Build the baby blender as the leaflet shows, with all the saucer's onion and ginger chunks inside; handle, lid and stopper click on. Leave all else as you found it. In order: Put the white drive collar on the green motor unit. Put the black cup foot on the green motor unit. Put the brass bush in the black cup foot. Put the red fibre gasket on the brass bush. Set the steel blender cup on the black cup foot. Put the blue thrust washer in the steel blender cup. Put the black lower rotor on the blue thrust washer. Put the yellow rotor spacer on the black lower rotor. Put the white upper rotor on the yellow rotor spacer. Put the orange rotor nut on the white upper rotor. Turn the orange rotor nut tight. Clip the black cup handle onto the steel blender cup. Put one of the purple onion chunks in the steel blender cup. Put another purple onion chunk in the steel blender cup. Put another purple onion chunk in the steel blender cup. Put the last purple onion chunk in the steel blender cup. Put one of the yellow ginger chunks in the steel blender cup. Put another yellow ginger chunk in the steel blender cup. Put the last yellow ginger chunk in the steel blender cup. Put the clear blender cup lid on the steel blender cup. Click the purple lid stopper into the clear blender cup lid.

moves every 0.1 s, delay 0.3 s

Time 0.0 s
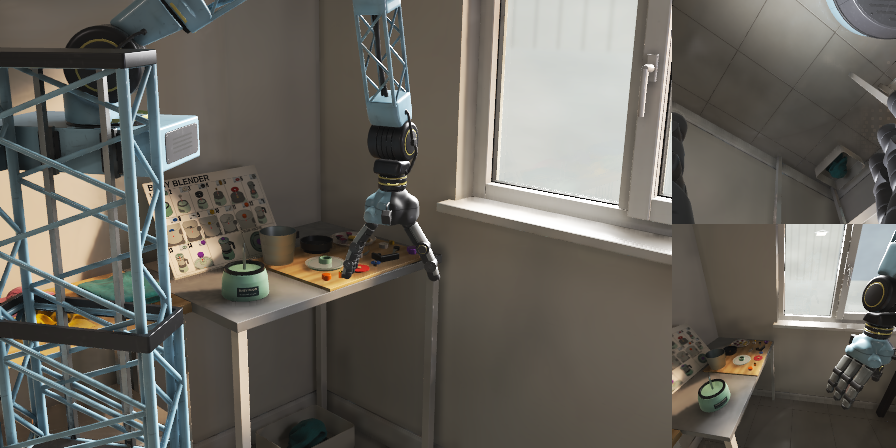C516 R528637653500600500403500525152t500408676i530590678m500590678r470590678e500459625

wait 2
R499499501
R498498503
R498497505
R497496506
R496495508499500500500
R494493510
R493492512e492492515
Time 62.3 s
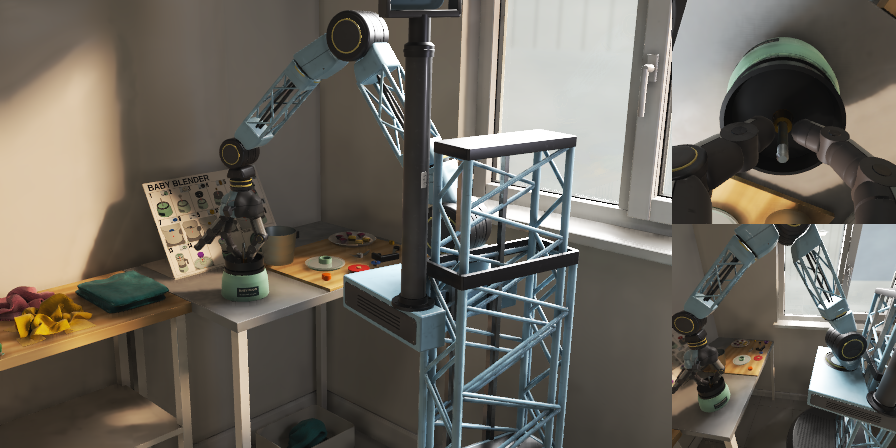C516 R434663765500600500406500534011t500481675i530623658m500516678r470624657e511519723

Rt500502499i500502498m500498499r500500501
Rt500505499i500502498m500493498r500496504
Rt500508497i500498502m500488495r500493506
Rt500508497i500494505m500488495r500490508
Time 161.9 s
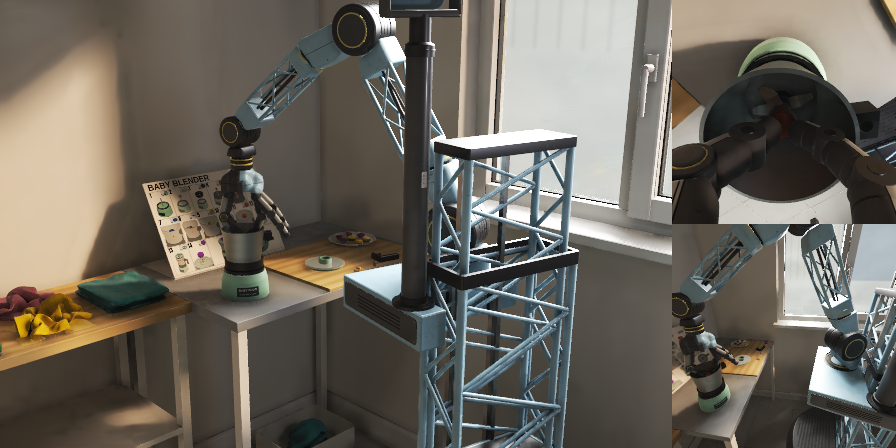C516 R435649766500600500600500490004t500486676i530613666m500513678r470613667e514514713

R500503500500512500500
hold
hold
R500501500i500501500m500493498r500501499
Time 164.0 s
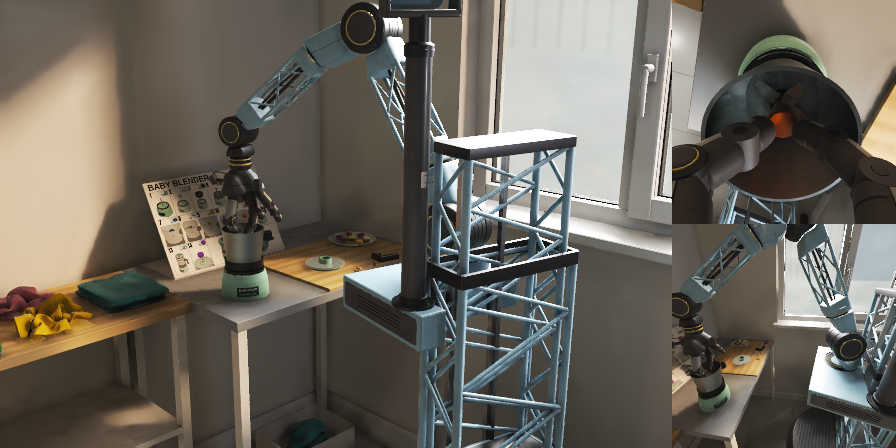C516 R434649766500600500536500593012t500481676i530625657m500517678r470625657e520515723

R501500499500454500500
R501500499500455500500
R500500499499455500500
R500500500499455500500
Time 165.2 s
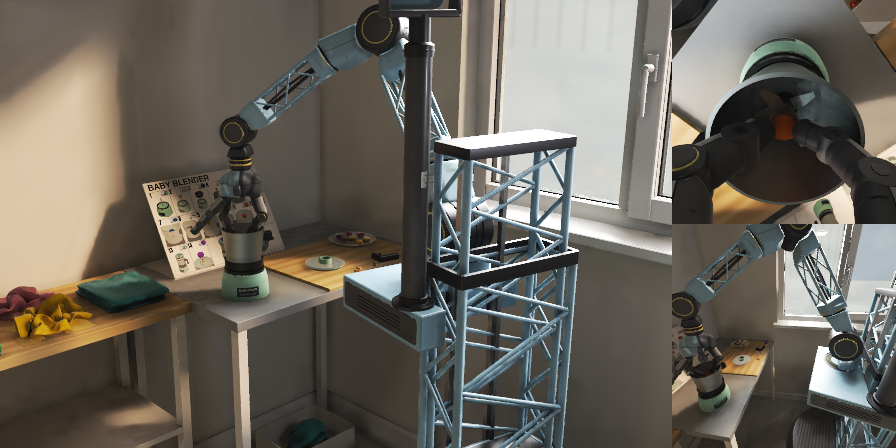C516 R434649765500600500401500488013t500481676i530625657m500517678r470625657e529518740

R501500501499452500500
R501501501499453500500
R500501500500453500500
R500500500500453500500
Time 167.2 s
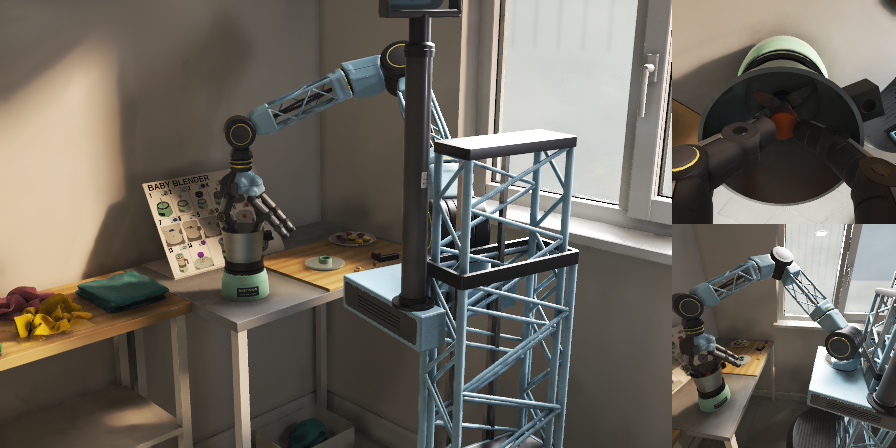C516 R435650766500600500597500477012t500482676i530625657m500517678r470625657e543542778

hold
Rt500505500
Rt500506500
hold
Rt500506499
Rt500505499
Rt500507497i500499501m500490496r500498502
Ri500496503r500494505
Ri500495504r500493506
Ri500495504m500491497r500493506
Rt500508497i500492506m500490497r500493505
Rt500509497i500492506m500489497r500494504
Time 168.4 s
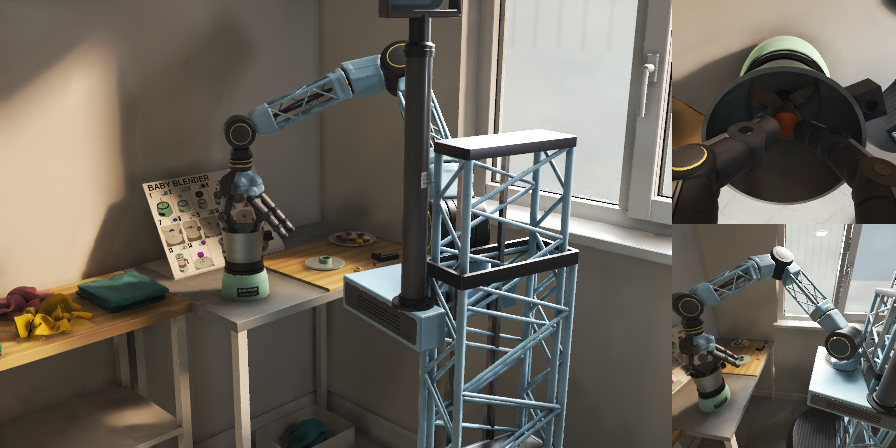C516 R434649766499600500597501477009t500484676i530621660m500517678r470620661e543542778

Rt500510496i500492506m500488496r500495504
R502505500500505499500t500510496i500492505m500487495r500494504
R501505500500515499500t500510497i500493504m500486495r500493504
R502505500500527499500t500509497i500494504m500485494r500496502
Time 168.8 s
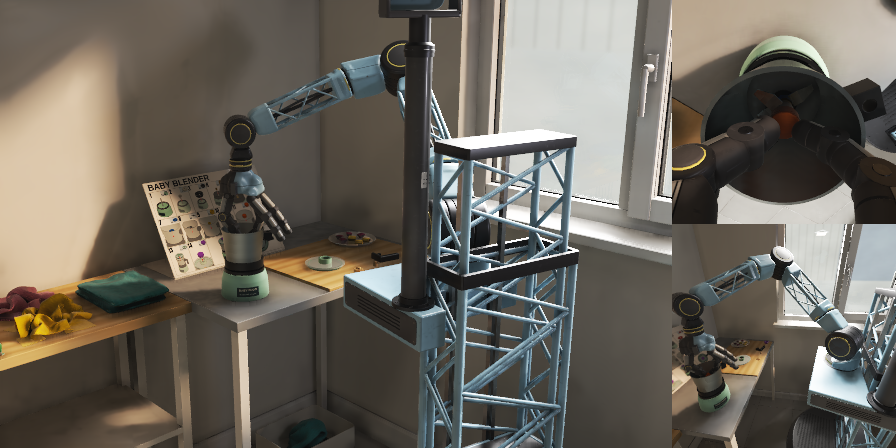C516 R434649766499600500597501477008t500485676i530614665m500516678r470613666e543542778

R502505499500538500500t500510496i500495503m500484493r500495503
R502505499500546500500i500495503m500483493r500495503
R502505499499549499500t500511495i500494503m500482492r500493504
R502505499499549499500t500512495i500495503m500481492r500494503
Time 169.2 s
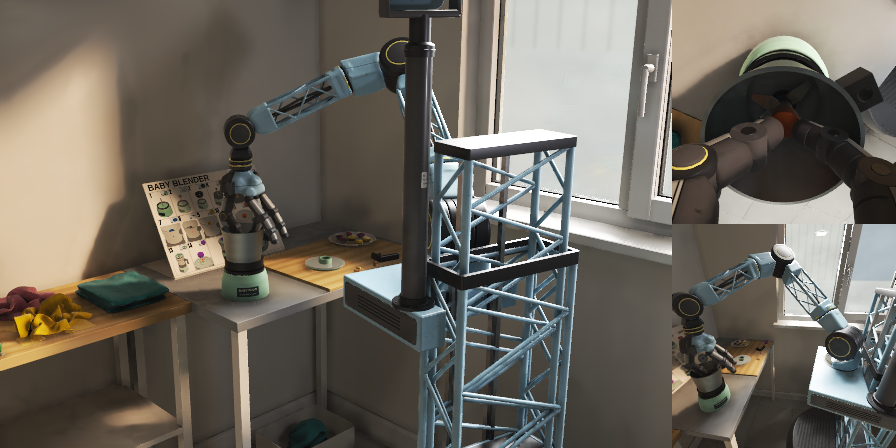C516 R434649766500600500588501452005t500487675i530606670m500516678r470607670e542537772

R502505499500549499500i500495503m500480491r500495503e490485479
R502505499500550499500t500513495i500495502r500495502
R502505499499551499500
R502505498499551500500
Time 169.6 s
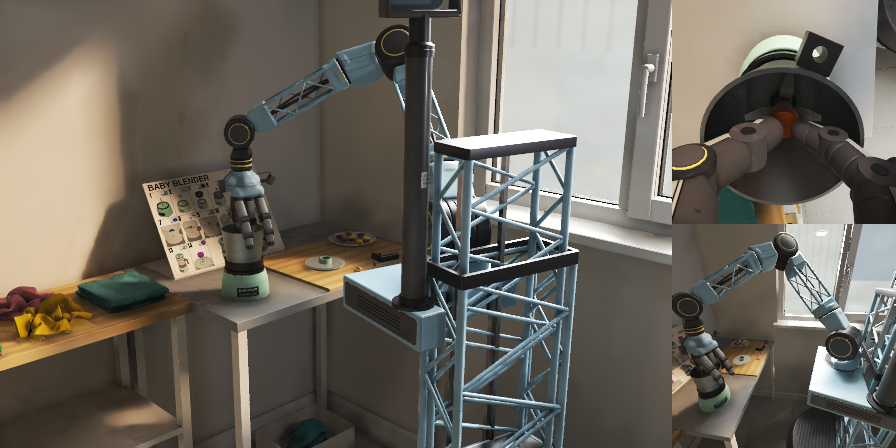C516 R434649765499600501528501404005t500487675i530600674m500515678r470599674e538529762

R502505498500551499500
R502505498500550499500i500499501r500499501
R502505498499549500500
R502505498499549500500
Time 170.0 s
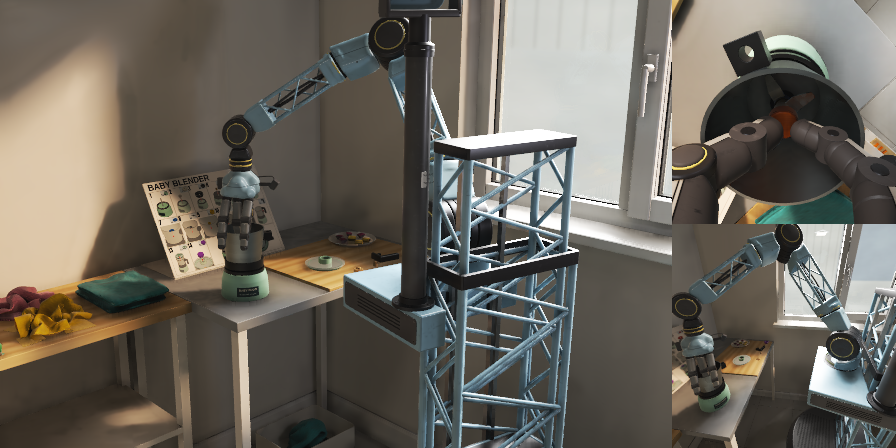C516 R434650765499600500465500406005t500487675i530596675m500515678r470596676e534523752

R501504498499549500500
R501504498500549500500e491495485
R501504498500549500500
R500504498499549500500
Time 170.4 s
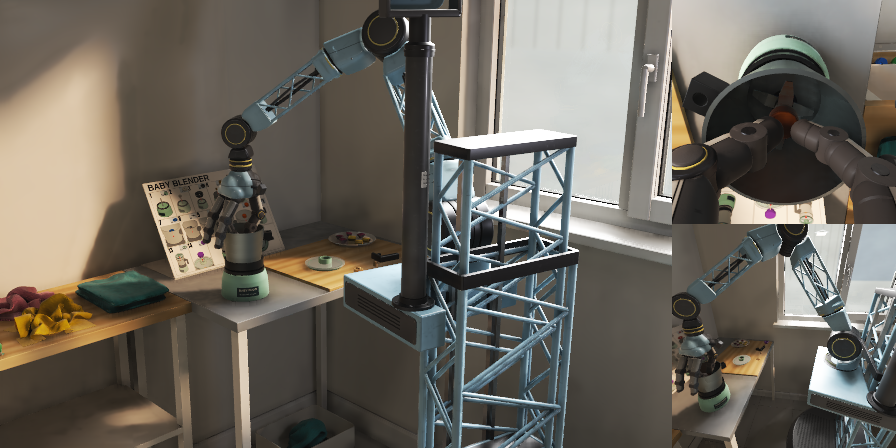C516 R434650765500600500413500452005t500487675i530595676m500516678r470595676e530519743

R500504498500549500500
R500504498500548500500
R500504498500548500500
R499504499500549500500
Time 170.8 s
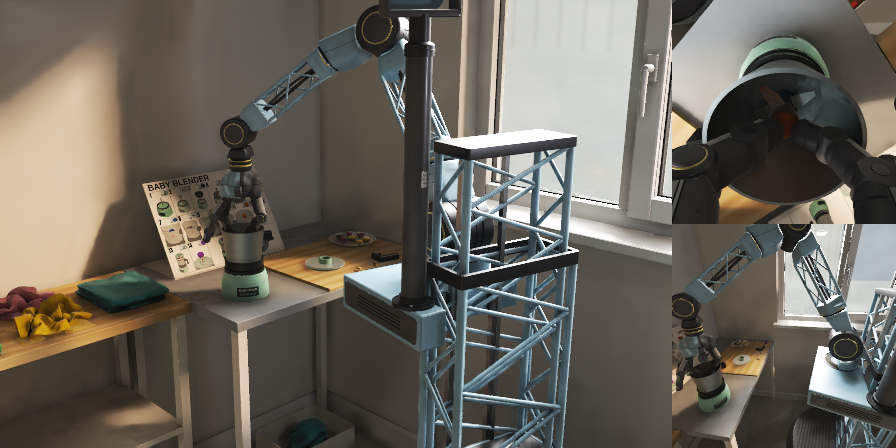C516 R434650765500600500404500529005t500488675i530595676m500516678r470595676e527517737

R499504499500549500500
R499504500500549500500
R499504500500548501500
R499504500501547501500
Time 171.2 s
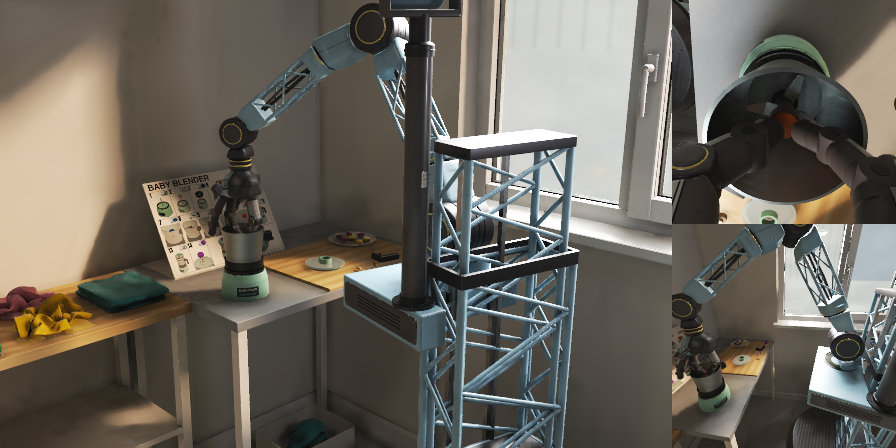C516 R434650765501600500438500578005t500488675i530595676m500516678r470595676e523516730

R500504500501547500500e494500491
R500504501500547500500
R500504501500547500500
R500504501501547500500
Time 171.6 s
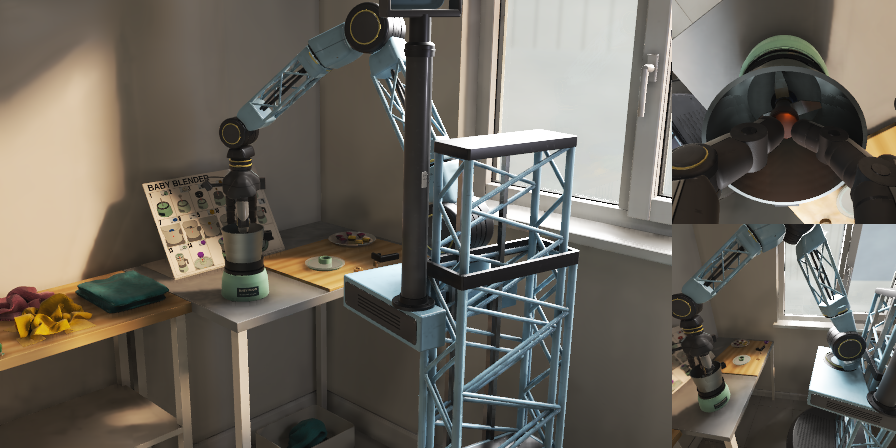C516 R434650765500600500510500599005t500488675i530595676m500516678r470595676e520515725

R500504501501547500500
R501504501501547500500
R501504502500547500500
R502504502500547500500
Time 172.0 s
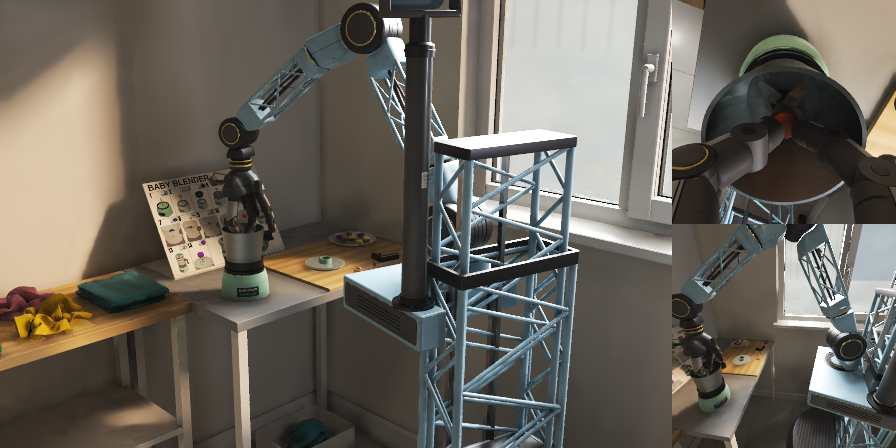C516 R434650765500600500570500571005t500488675i530595676m500516678r470595676e518515721

R502504501501547499500
R502504501501547499500
R502504501501543499500
R502504501500536499500e496501496
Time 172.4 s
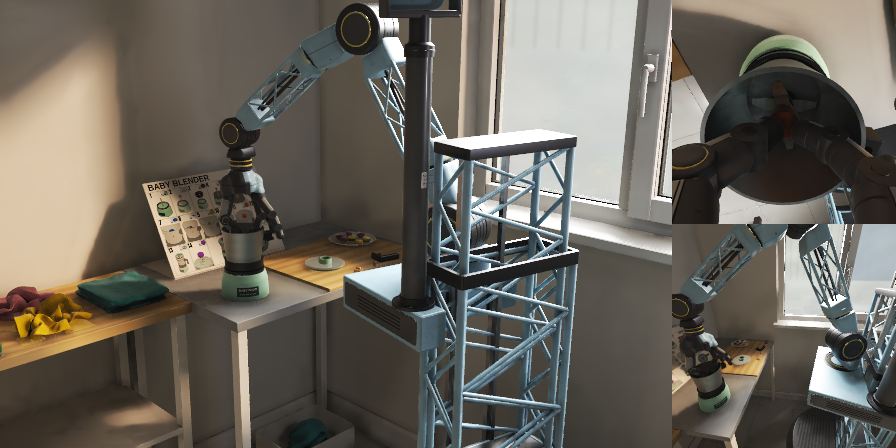C516 R434650765499600499598501520005t500488675i530595676m500516678r470595676e515515716

R502504501500524499500e499501502
R503504501500512499500
hold
hold
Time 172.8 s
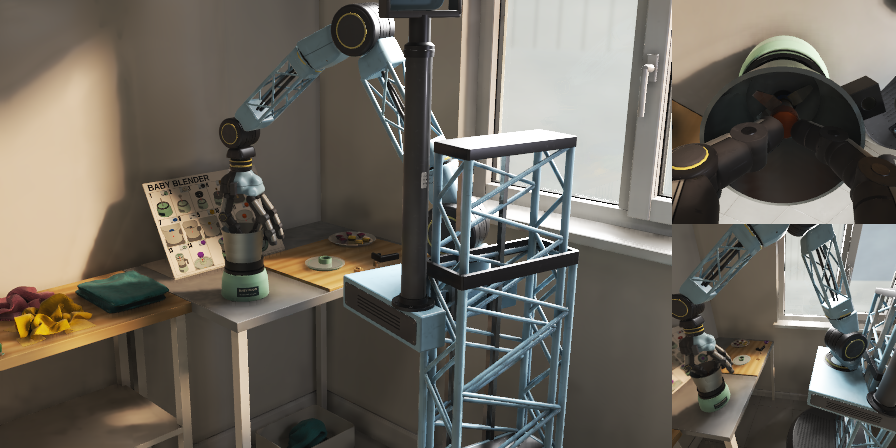C516 R434650765500600500594500465005t500488675i530595676m500516678r470595676e514515714

R502501502
R502498501t500508496i500508496m500485494r500508496
Rt500500499i500517491m500494498r500517491
R502498501500499500500t500494500i500521487m500501500r500528482
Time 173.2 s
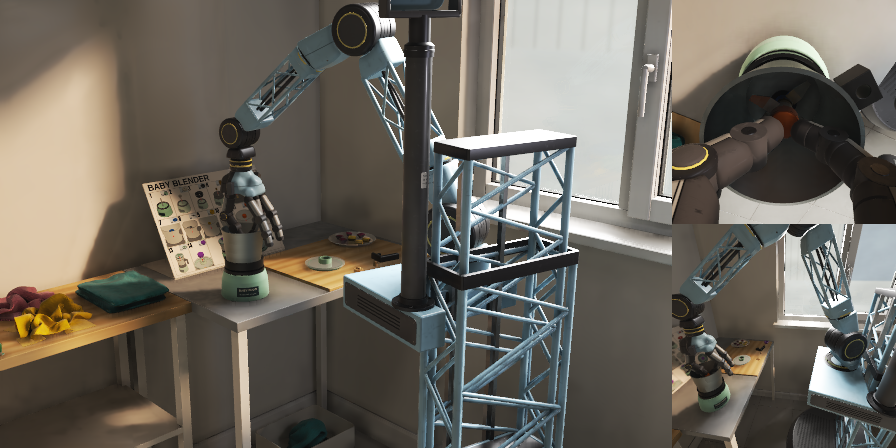C516 R434650765500600500592500460005t500487675i530595676m500516678r470595676e514515714

R501498502500490500500t500494500i500518488
R500499502500478500500t500494501i500514489m500503501r500512491
R500500501500466500500t500497501i500510492r500505495
R500500500500459500500t500499500
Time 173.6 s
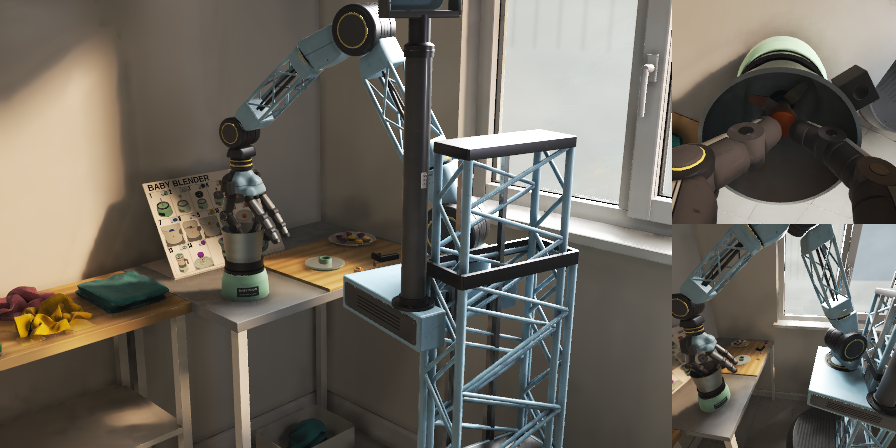C516 R435649766500600500595500470009t500483675i530617663m500516678r470621660e515514714

R499499500500455500500
R499500500499454500500
R499500500499455500500
R500500500500455500500
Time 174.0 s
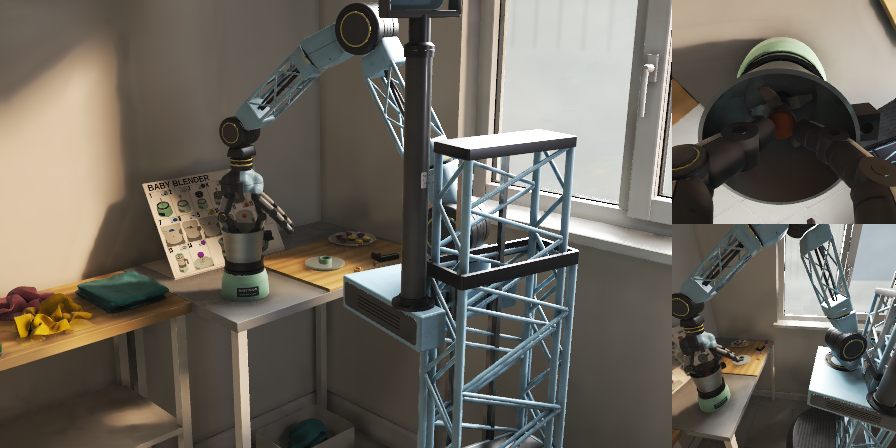C516 R435649766500600500598500522013t500481676i530624657m500517678r470624657e517514718

R500500499500455500500
R499500499499455500500
R499500500499455500500
R500500500500454500500e508501514
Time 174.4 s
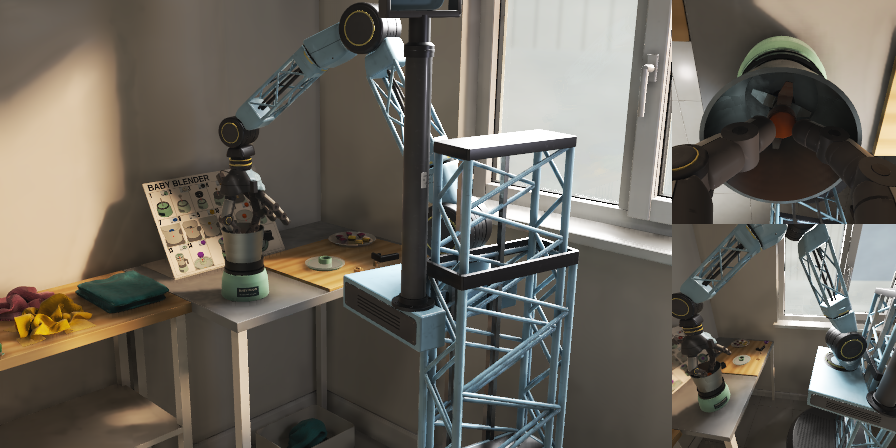C516 R434649766500600500555500583013t500481676i530624657m500517678r470624657e519515722

R500500499500454500500
R500500500499455500500
R500501499499455500500
R500500499500455500500
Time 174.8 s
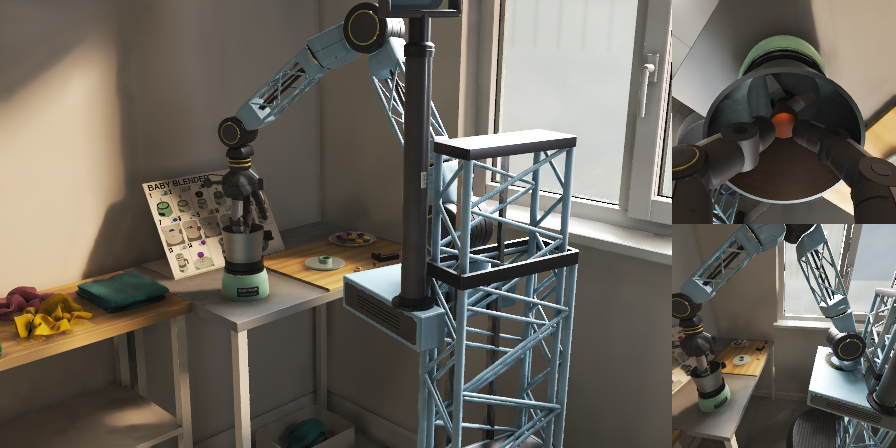C516 R434649765501600500491500600013t500481676i530624657m500517678r470624657e522515727

R501500499500454500500
R500500499499453500500
R501500500499453500500
R501500500499453500500
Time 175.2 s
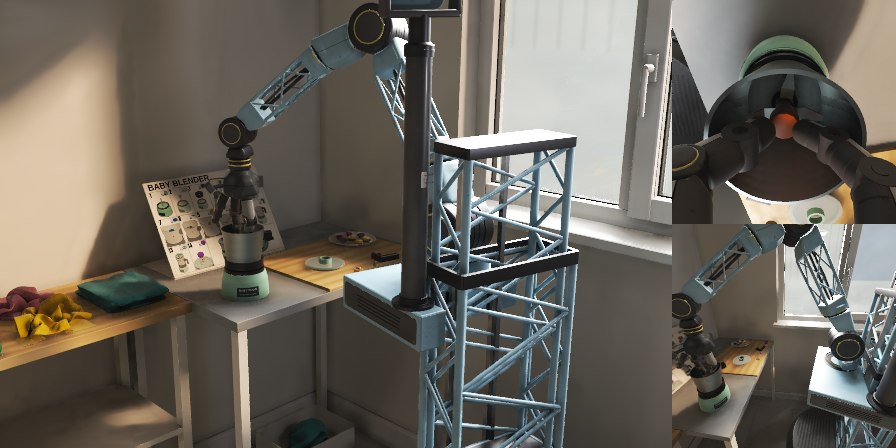C516 R434649765500600500437500577013t500481676i530624657m500517678r470624657e524516732

R501500499500453500500e509505517
R500501499500453500500
R501500500499453500500
R501500500499453500500
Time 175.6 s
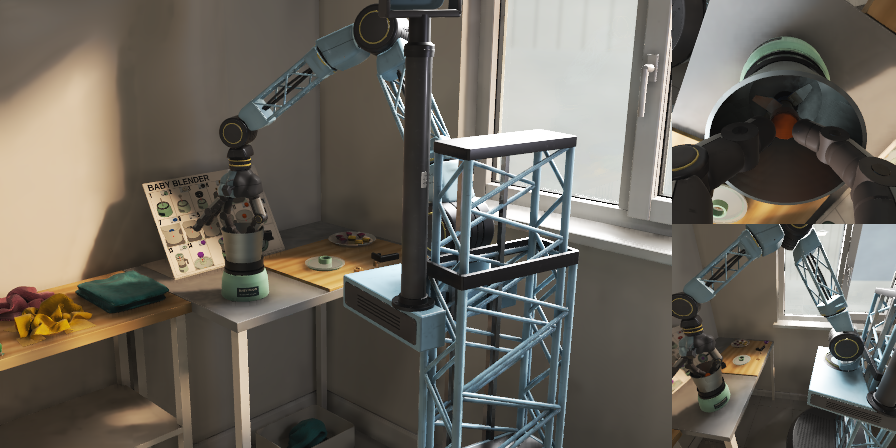C516 R434649765500600500402500518013t500481676i530624657m500517678r470624657e528518738

R501500500500453500500
R501500500500453500500
R501500500499452500500e510510522
R501501501499452500500
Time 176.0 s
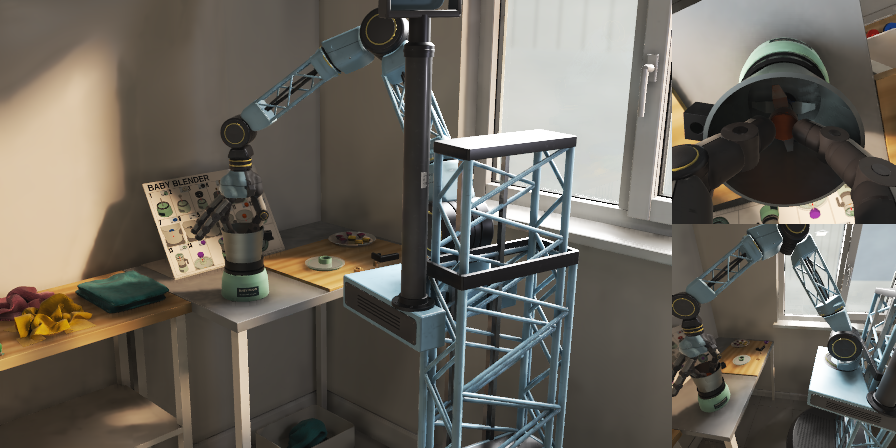C516 R434649765500600500418500443013t500481676i530624657m500517678r470624657e532520745

R501501501500453500500
R501500499500453500500
R500500500500452500500e509515526
R500501501500451500500
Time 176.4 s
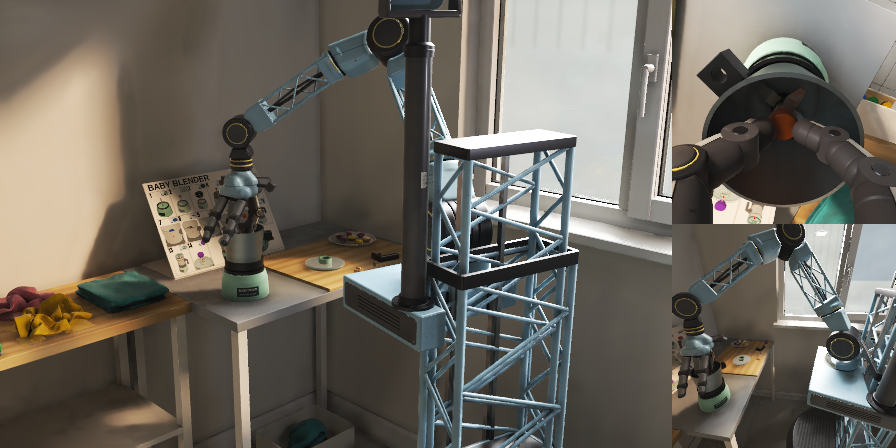C516 R435649765500600500467500406013t500481676i530624657m500517678r470624657e536524754

R500501501499452500500
R500500500499452499500
R500500501500452500500
R499501501500453500500
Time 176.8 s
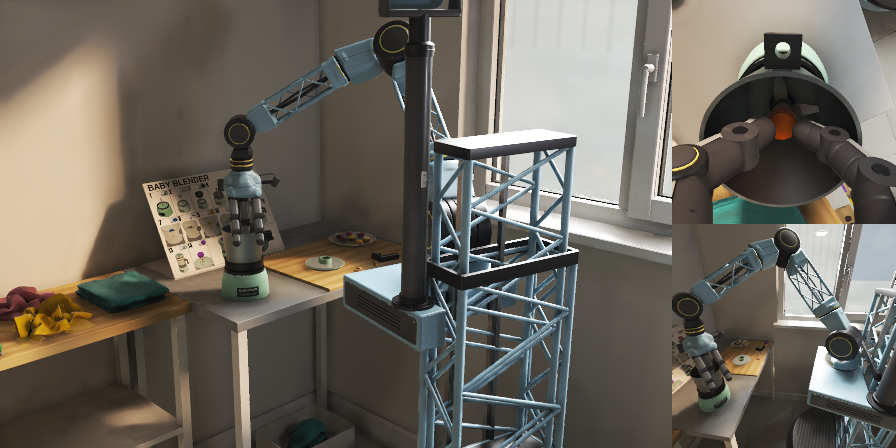C516 R435649765500600500537500407013t500481676i530624657m500517678r470624657e540531765

R499500500500454500500e506522524
R499500500500461500500
R500501500500471500500
R500503500500484500500
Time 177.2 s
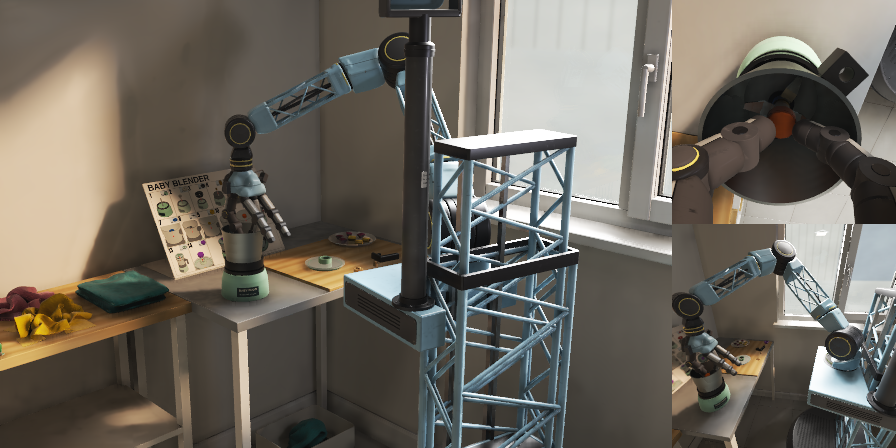C516 R435649766500600500592500460013t500481676i530624657m500517678r470624657e543539775

R500505500
hold
R501504500
Rt500501501
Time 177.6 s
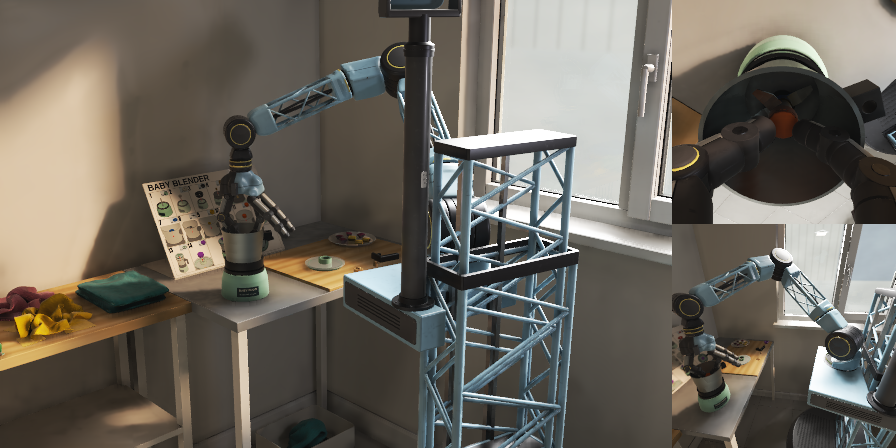C516 R435650766500600500598500480012t500481675i530624657m500517678r470624657e543543779

Rt500504501
hold
Rt500505500
Rt500506500m500499500
hold
Rt500507499
Rt500507499
R502505500t500507497m500492497r500500501
R502505500t500507497i500497503m500491497r500497503
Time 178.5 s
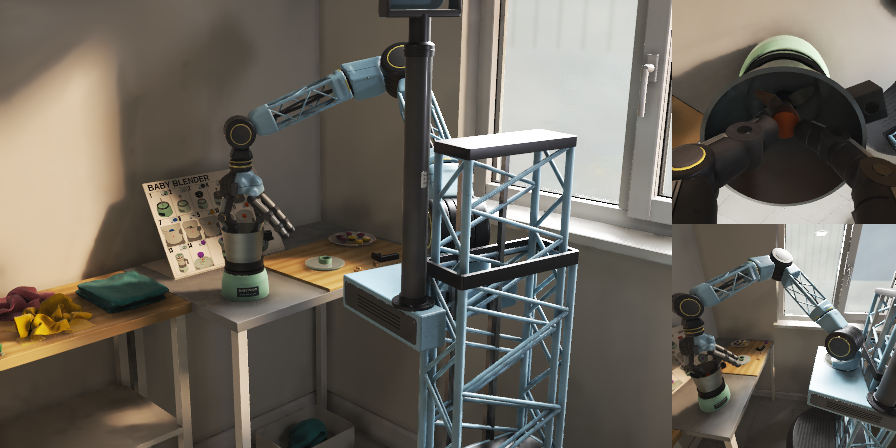C516 R434650766499600500598501480011t500484677i530624657m500518679r470625657e544543779

Ri500495504m500490497r500495504
Rr500494505
Rr500495504
Rt500508497i500497502
hold
R502505500500502499500
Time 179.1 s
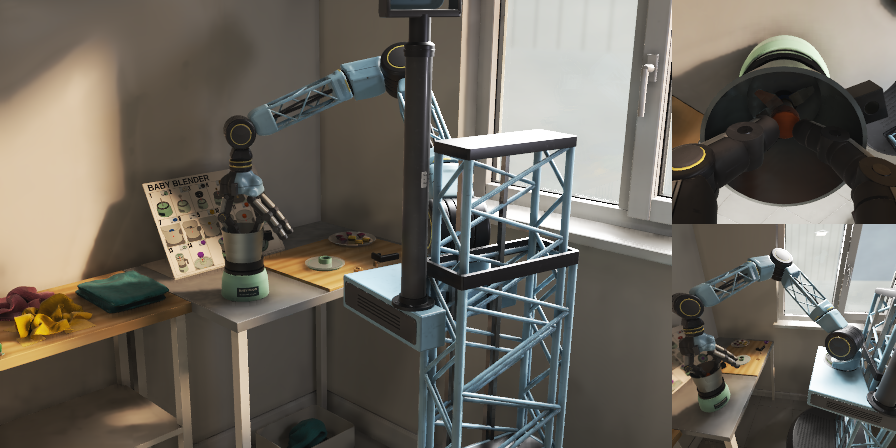C516 R434650766499600500598501480010t500484677i530619662m500517678r470618662e543543779

R502505500500511499500
R502505500500523499500
R502505500500535499500
R503505499500543500500e494484482
R503505499500548500500
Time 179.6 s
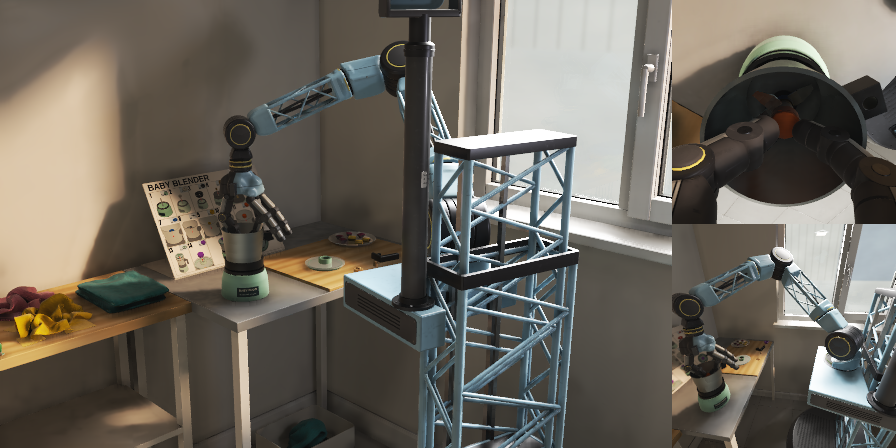C516 R434650766500600500594500465010t500484676i530617663m500517678r470618663e543541777

R503505499499550499500
R502505499499550499500
R502505499500550499500
R503505498500550499500t500509497i500499501m500491497r500498501
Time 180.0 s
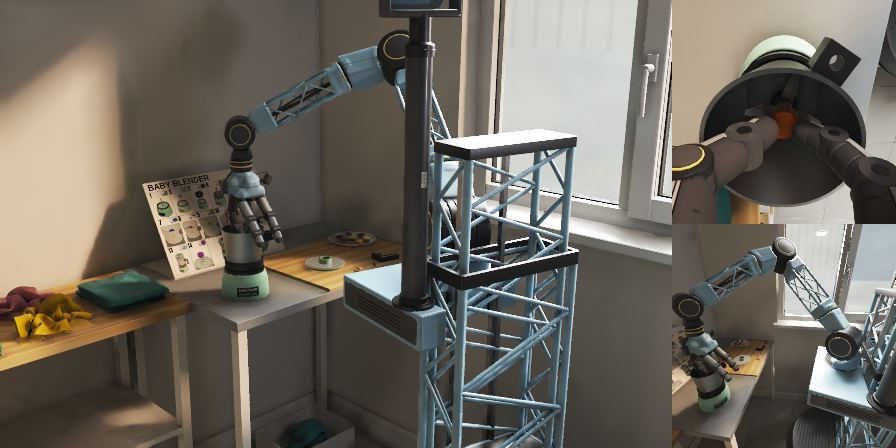C516 R434650766500600500544500410009t500483676i530617663m500516678r470617663e540533768

R502505498500550499500i500498502m500490496r500497502
R502505498500550500500t500510497i500497502m500490496r500497502e490489480
R502506499500550500500t500510497i500497503m500489496r500497502
R501506499499550500500i500497502m500488495r500497502
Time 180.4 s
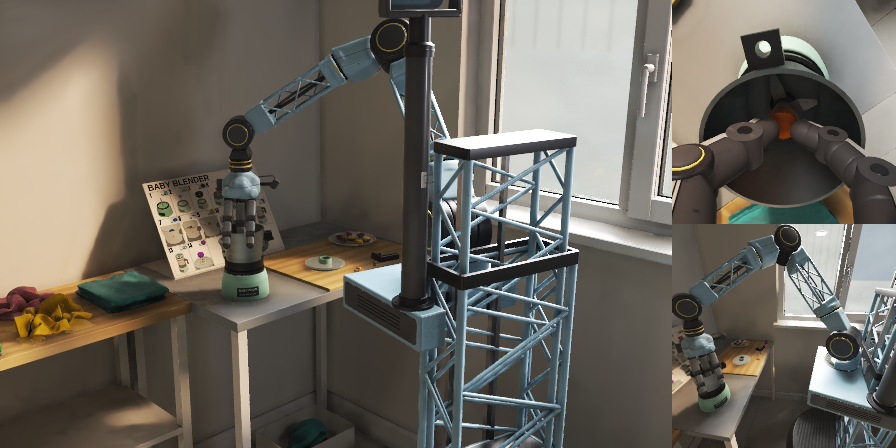C516 R434650765500600501474501403006t500486675i530616664m500515678r470615664e536526756

R501506498499550500500t500509497i500497502m500486494r500497502
R501506498499550500500i500499500m500485494r500497502
R500506498500550500500t500510496i500497501m500483493r500497502
R500506499500549500500
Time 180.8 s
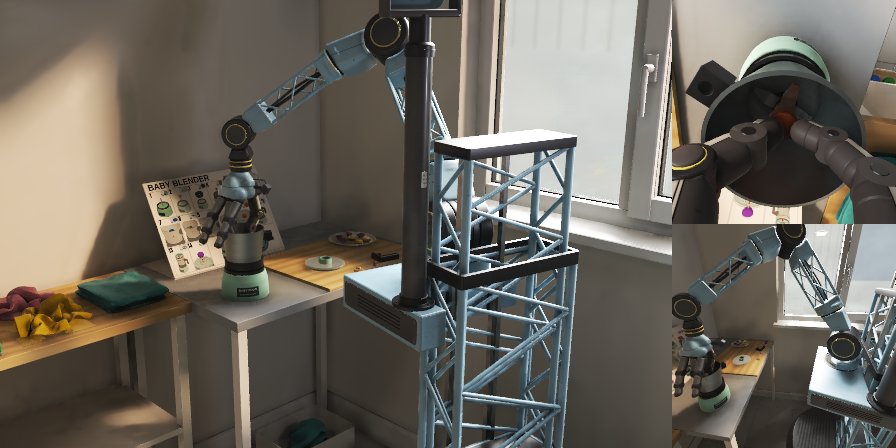C516 R434650765500600500422500438005t500488675i530612667m500516678r470613666e532521748

R500506499500548500500t500511495i500496502m500481492r500497502
R500506499500548500500t500512495i500497502m500480491r500497502
R500506499500548500500t500513495m500479491r500497502
R500506499500548500500t500514494i500497502m500477490r500497502e492498490
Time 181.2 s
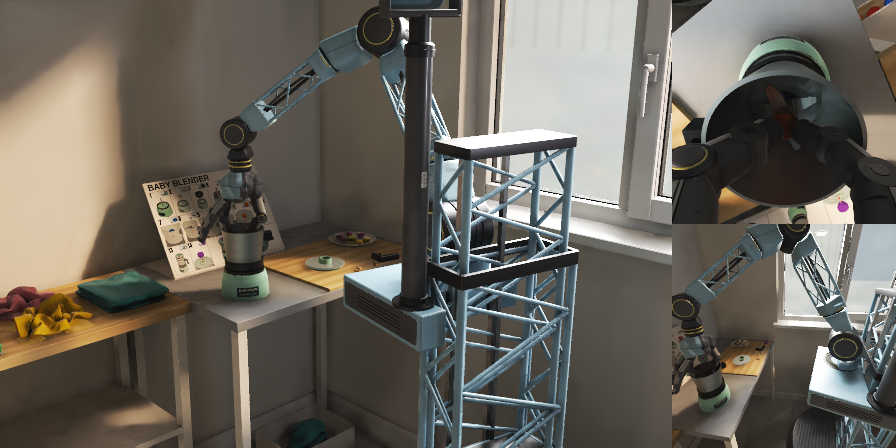C516 R434650765500600500400500503005t500488675i530609668m500516678r470610668e528518740

R500506500500548500500
R500506500500548500500t500515493i500497502m500475488r500497502
R500506500500548500500
R500506500500548500500t500516492i500497502m500473487r500497502
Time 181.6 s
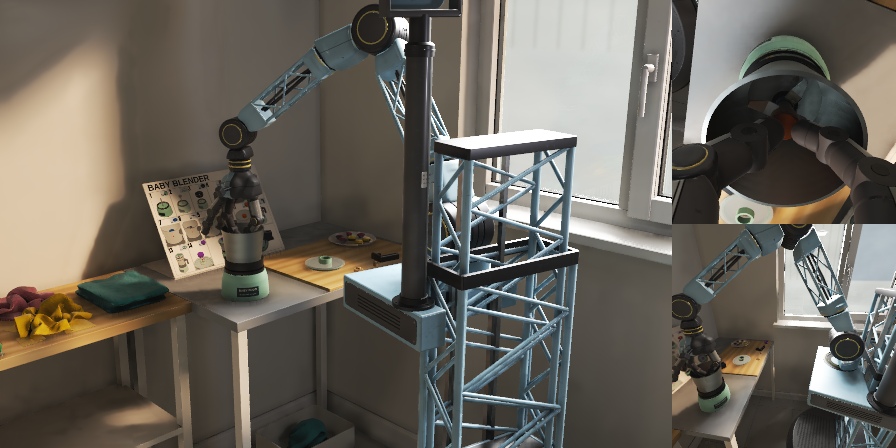C516 R434650765500600500425500566005t500488675i530606670m500516678r470607670e525517734

R500506500501548500500
R501506501501547500500t500518492i500497502m500471486r500497502
R501506501500548500500t500518491i500497502m500470485r500497502
R501506501500548500500t500519491i500496502m500469484r500496502
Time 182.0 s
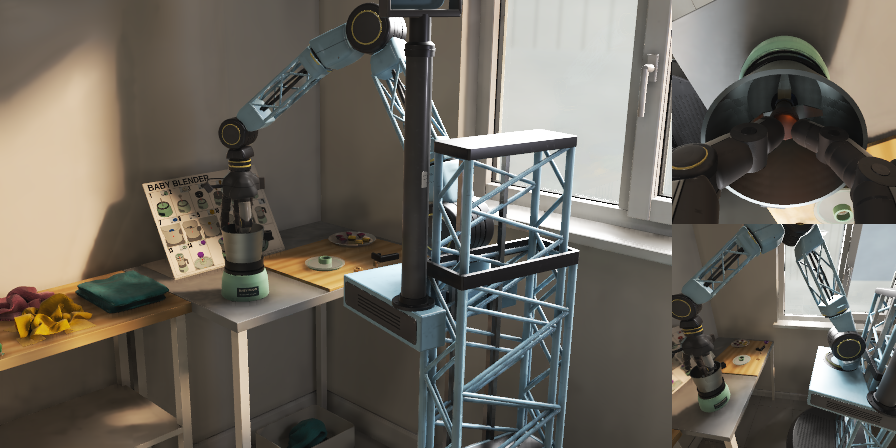C516 R434650765500600500485500599005t500488675i530603672m500516678r470604672e521516728

R501506501501548500500
R501506501501548500500t500520490i500497501m500467483
R502506501500543500500t500521490i500497501m500466482r500497501
R502506501500535499500e494502496
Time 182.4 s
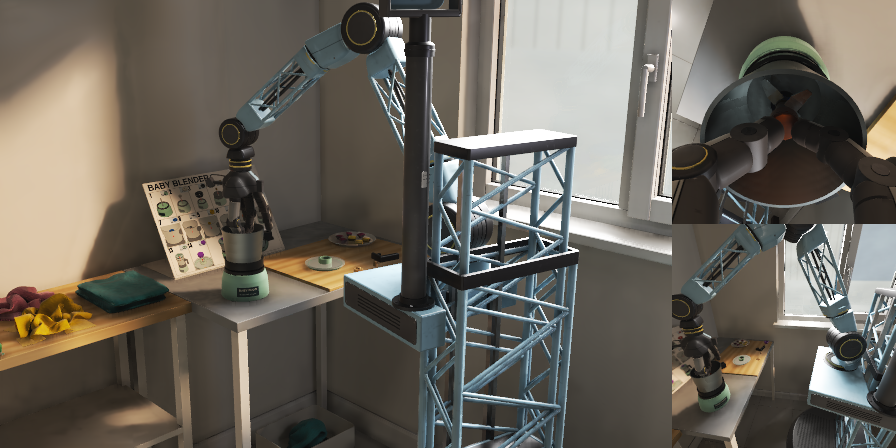C516 R434650766500600500558500581005t500488675i530599674m500516678r470599674e519515723

R502506501500529499500t500522489i500498501m500465481r500497501
R502506501500527499500
R502506501500527499500
R502506500500527499500
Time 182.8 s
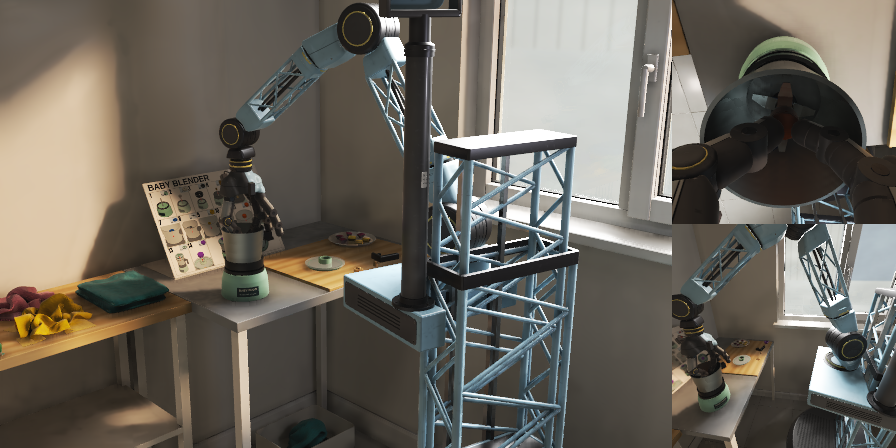C516 R434650766499600500590501544005t500488675i530596675m500516678r470596675e517515720

R502506500501527499500i500499501r500499501
R502506500501527499500
R502506500500528499500
R502506500500528499500
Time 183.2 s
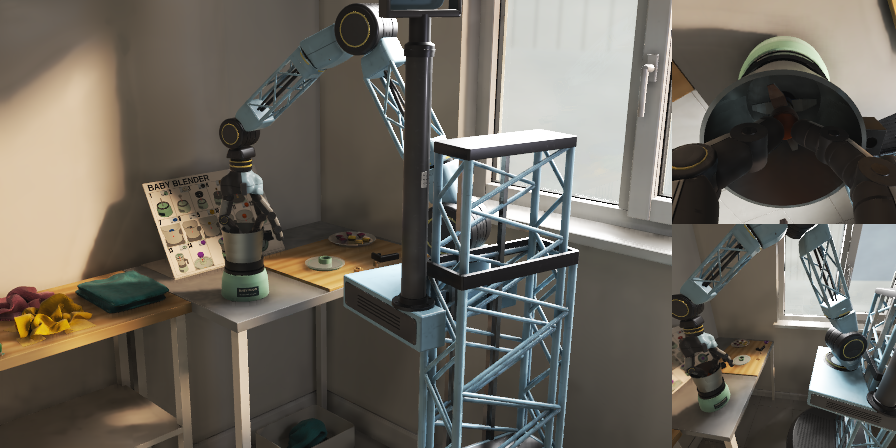C516 R434650766500600500599500512005t500488675i530596676m500516678r470595676e515515717

R502506500500521499500
hold
hold
R502506502i500499500
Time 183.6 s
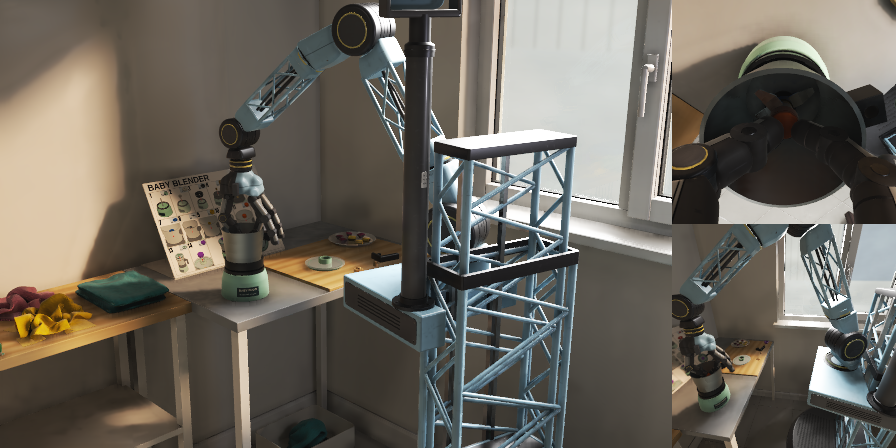C516 R434650765500600500598500478005t500488675i530595676m500516678r470595677e514515714

R502502502t500519490i500503498m500469484r500504498
R502498502500503500500t500508496i500516491m500482493r500516491
Rt500497500i500524486m500497499r500517491
R502498502t500494500i500521487m500502500r500520487
Rt500494500i500515489r500516489
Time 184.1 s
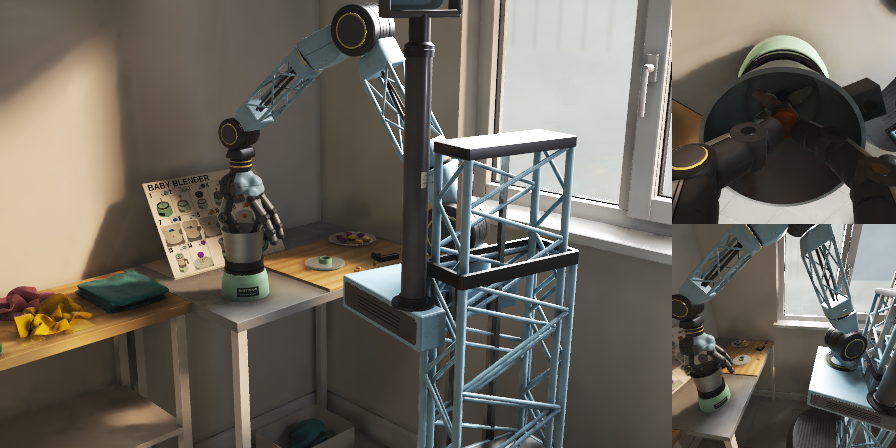C516 R434650765500600500597500476005t500487675i530603672m500515678r470603672e514515714

Rt500495501i500509492r500512490
Rt500498501r500508493
hold
R500499500
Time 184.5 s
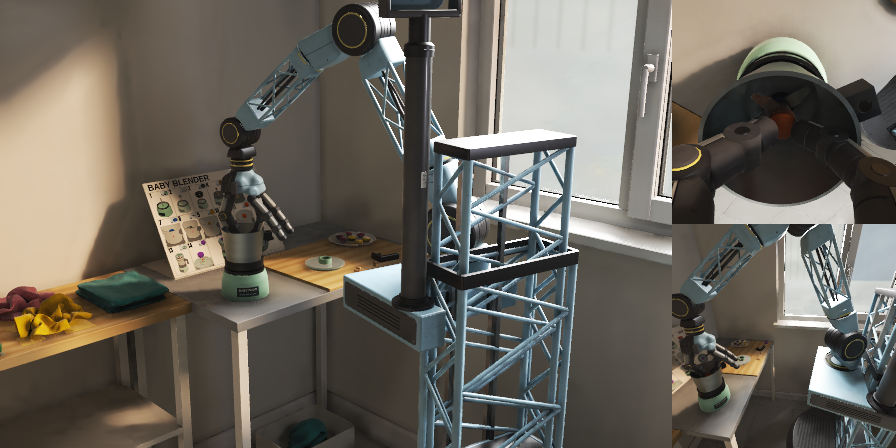C516 R435650766500600500597500475012t500481675i530622660m500517678r470621660e514514714

R500493500
R500484500500499500500
R500472500500495500500
R500464500500490500500
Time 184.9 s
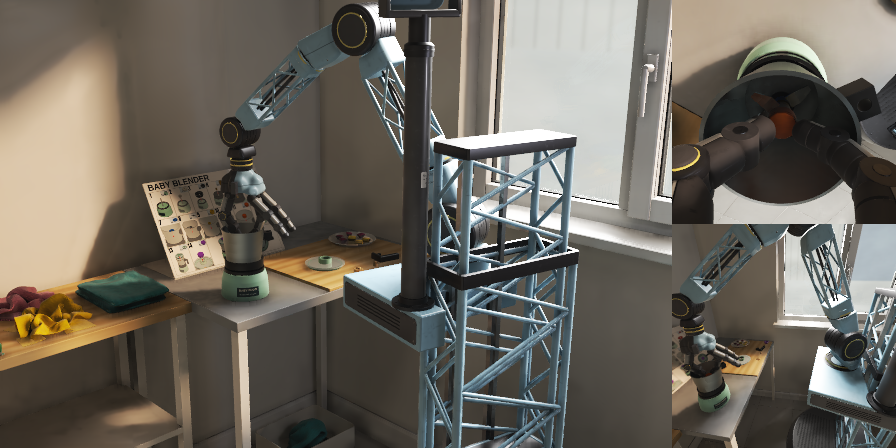C516 R435648766500600500597500475013t500481676i530624657m500517678r470625657e515514713

R503467502500485500500
R507477505500483500500
R517491511499485500500
R528501517499487499500
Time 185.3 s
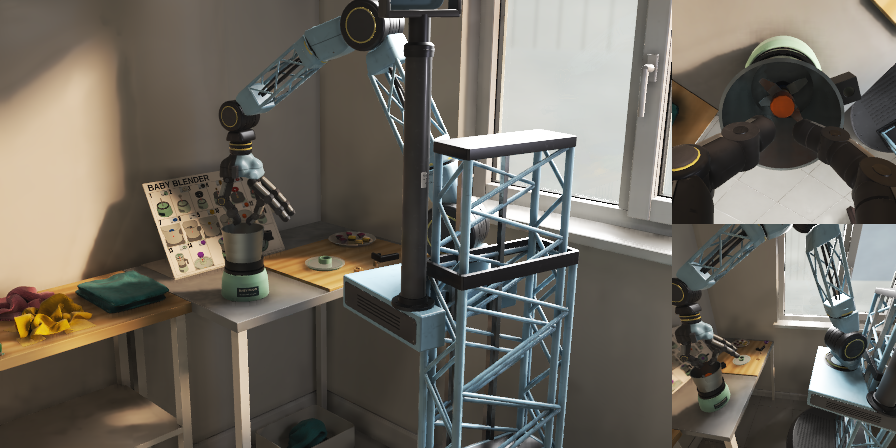C516 R435636766500600500599500488013t500481676i530625657m500517678r470625657e521511711

R530506519500488500500
R525507517500487500500
R522507514500478500500
R521508514500469500500t500499499
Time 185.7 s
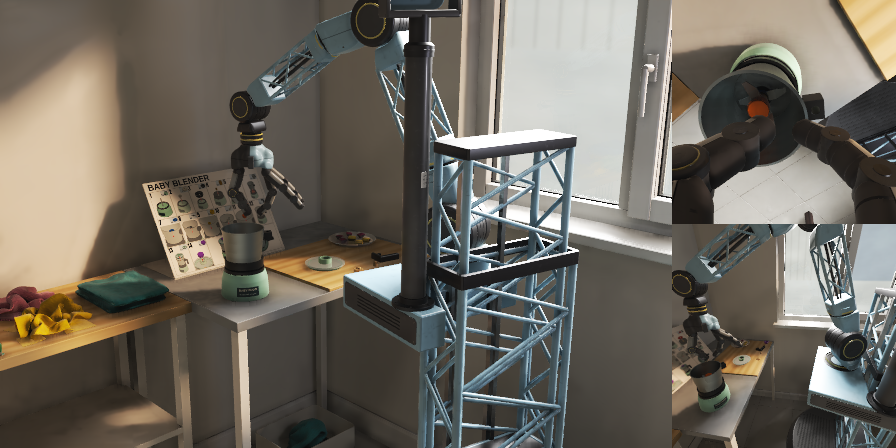C516 R446635773500600500599500511013t500481676i530625657m500517678r470625657e527509712

R523509515500464500500t500496499m500504500
R524509516500463499500t500492500m500508500
R526510516500463499500t500490500m500510500
R527511517500463500500t500488500m500511500
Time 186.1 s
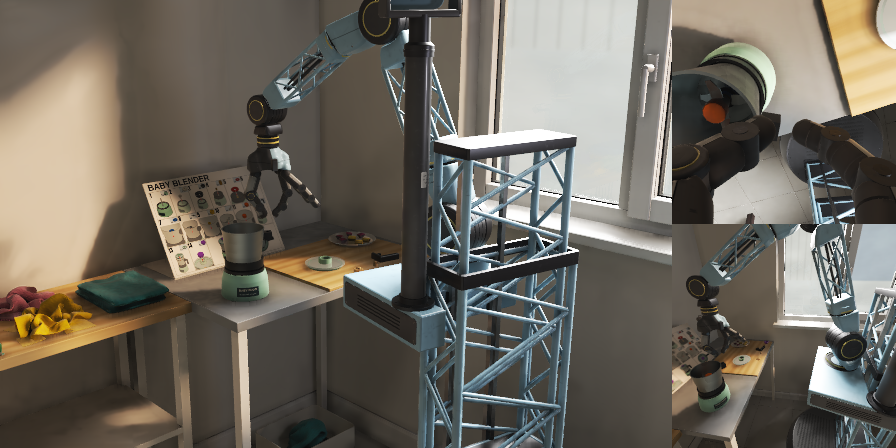C516 R455638779500600500584500554016t500479675i530625657m500519678r470625657e531508715

R528512518500463500500t500488500m500512500
R529512519500464500500t500487500m500512500
R530513519500464500500t500487500m500512500
R532514520500464500500t500487500m500512500
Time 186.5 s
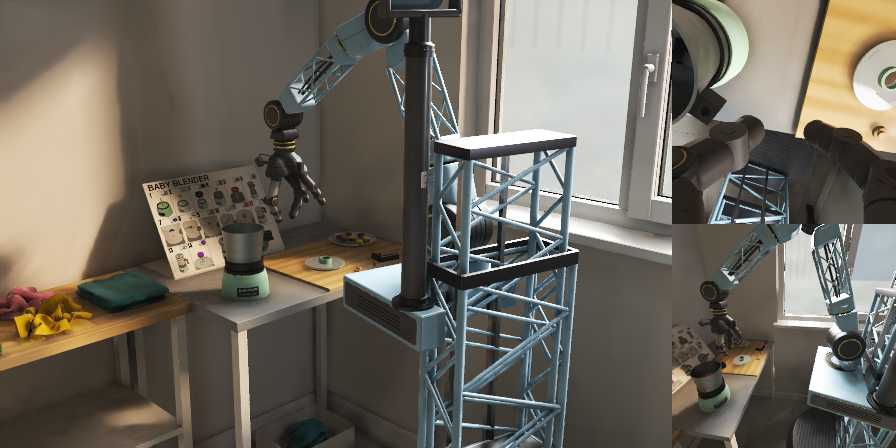C516 R465642786500600500549500587038t500468676i530625657m500530678r470625657e535508720

R533515522500465500500t500488500m500512500
R534516522500466500500t500488500m500512500e514503518
R535516522500466500500t500489500m500510500
R535516523500465500500
